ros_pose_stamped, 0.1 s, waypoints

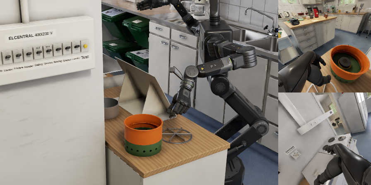R 448 -346 1264, 60 73 -33, 78 -62 5, 96, tips 15 -12 123, 21 106 124, 4 106 125, -13 107 122, -28 104 102. L 309 744 955, 53 8 -84, 14 -99 0, 22, tips 15 -20 125, 15 -71 126, 6 -43 74, -10 -40 66, -21 -39 60. Base. Camera 416 2568 1782, 2 -93 -37, -100 -3 1
right_pose: {position: {x: 0.4483, y: -0.3457, z: 1.2637}, orientation: {x: -0.728, y: -0.369, z: -0.529, w: 0.233}}
right_gripper: {position: 0.0960}
right_thumb: {thumb_x: 0.0149, thumb_y: -0.0120, thumb_z: 0.1231}
right_index: {index_x: 0.0211, index_y: 0.1056, index_z: 0.1242}
right_middle: {middle_x: 0.0039, middle_y: 0.1063, middle_z: 0.1253}
right_ring: {ring_x: -0.0125, ring_y: 0.1067, ring_z: 0.1216}
right_little: {little_x: -0.0281, little_y: 0.1044, little_z: 0.1022}
left_pose: {position: {x: 0.3089, y: 0.7440, z: 0.9546}, orientation: {x: -0.958, y: -0.069, z: -0.279, w: 0.022}}
left_gripper: {position: 0.0222}
left_thumb: {thumb_x: 0.0150, thumb_y: -0.0201, thumb_z: 0.1246}
left_index: {index_x: 0.0152, index_y: -0.0715, index_z: 0.1257}
left_middle: {middle_x: 0.0060, middle_y: -0.0432, middle_z: 0.0742}
left_ring: {ring_x: -0.0100, ring_y: -0.0398, ring_z: 0.0661}
left_little: {little_x: -0.0210, little_y: -0.0386, little_z: 0.0595}
base: {forward: 0.0000, left: 0.0000, turn_left: 0.000}

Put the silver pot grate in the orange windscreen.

right_pose: {position: {x: 0.4488, y: -0.3458, z: 1.2637}, orientation: {x: -0.728, y: -0.368, z: -0.530, w: 0.232}}
left_pose: {position: {x: 0.2814, y: 0.7005, z: 0.9280}, orientation: {x: -0.959, y: -0.078, z: -0.273, w: 0.021}}
left_gripper: {position: 0.0189}
left_thumb: {thumb_x: 0.0155, thumb_y: -0.0237, thumb_z: 0.1236}
left_index: {index_x: 0.0156, index_y: -0.0648, index_z: 0.1241}
left_middle: {middle_x: 0.0060, middle_y: -0.0433, middle_z: 0.0737}
left_ring: {ring_x: -0.0101, ring_y: -0.0400, ring_z: 0.0664}
left_little: {little_x: -0.0213, little_y: -0.0382, little_z: 0.0605}
base: {forward: 0.0001, left: -0.0001, turn_left: 0.000}
